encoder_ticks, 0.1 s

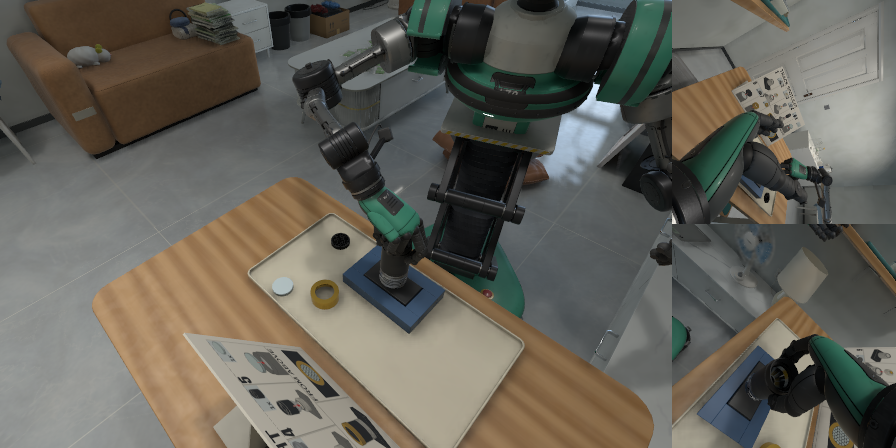R joints 77 43 -63 89 97 -72 -40, 546 -101 142, 0 1 -100, 18 98 1, 49, tips 15 13 124, 24 78 125, 6 76 125, -10 43 56, -22 42 51. L joints 15 32 24 118 97 -64 70, 495 239 334, 12 -98 17, -95 -6 32, 96, tips 15 12 123, 21 -106 124, 4 -106 125, -13 -107 122, -28 -104 102. Torso joints 205. Base. Camera 991 11 667, -62 -33 -71, -44 90 -3
2929,2533,1333,3062,3151,1234,1591,49,15,13,124,24,78,125,6,76,125,-10,43,56,-22,42,51,2218,2415,2316,3395,3153,1315,2846,96,15,12,123,21,-106,124,4,-106,125,-13,-107,122,-28,-104,102,205,0,0,2048

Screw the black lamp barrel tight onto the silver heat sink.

2926,2548,1329,3091,3122,1258,1659,34,16,30,123,23,68,124,6,67,123,-10,43,56,-21,42,51,2218,2415,2317,3395,3153,1315,2846,96,15,12,123,21,-106,124,4,-106,125,-13,-107,122,-28,-104,102,205,0,0,2048
